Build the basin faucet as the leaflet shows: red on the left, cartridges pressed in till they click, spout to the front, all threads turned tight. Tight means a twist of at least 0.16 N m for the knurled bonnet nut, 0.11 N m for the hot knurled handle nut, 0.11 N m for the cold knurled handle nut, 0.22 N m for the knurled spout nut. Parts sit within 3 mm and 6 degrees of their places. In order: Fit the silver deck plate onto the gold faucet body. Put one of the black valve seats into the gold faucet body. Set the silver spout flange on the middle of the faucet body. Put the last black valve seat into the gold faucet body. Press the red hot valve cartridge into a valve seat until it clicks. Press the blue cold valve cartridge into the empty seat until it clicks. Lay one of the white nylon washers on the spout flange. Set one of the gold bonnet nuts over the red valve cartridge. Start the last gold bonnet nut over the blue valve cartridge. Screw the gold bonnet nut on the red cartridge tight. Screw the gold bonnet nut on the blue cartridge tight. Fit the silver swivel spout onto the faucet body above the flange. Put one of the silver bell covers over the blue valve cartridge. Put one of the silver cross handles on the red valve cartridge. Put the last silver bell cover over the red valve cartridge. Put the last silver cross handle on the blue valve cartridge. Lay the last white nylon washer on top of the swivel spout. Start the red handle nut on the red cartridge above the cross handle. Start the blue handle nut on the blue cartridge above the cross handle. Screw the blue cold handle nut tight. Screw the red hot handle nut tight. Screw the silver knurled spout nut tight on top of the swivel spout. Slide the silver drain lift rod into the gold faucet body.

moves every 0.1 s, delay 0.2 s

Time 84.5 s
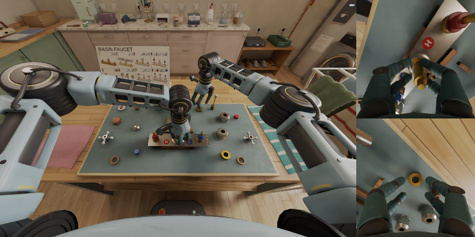C551 R527614373500600500573500568039t518472631i519527631m481528631r481472631e567557307 L498616319500600500447500585016t518516631i519483630m481483630r481516630e425542305 E500551

L501500497t500496500r500496500
Lt500496500r500496500
Lt500496500r500496500
Lt500496500r500496500
L500499498t500495500r500496500
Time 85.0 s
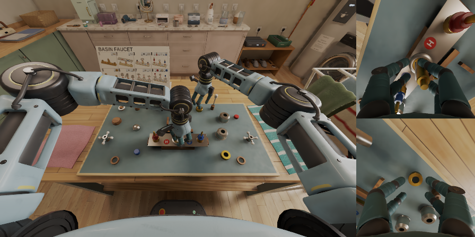C551 R527614373500600500573500568039t518472631i519527631m481528631r481472631e567557307 L498616318500600500447500585014t518511631i519481631m481481631r481511631e425542305 E500551

Lt500495500r500496500
Lt500498499i500504499m500504499r500497499
Lt500496497i500510497m500510497r500492496
Lt500497498i500509498m500509498r500494497
hold
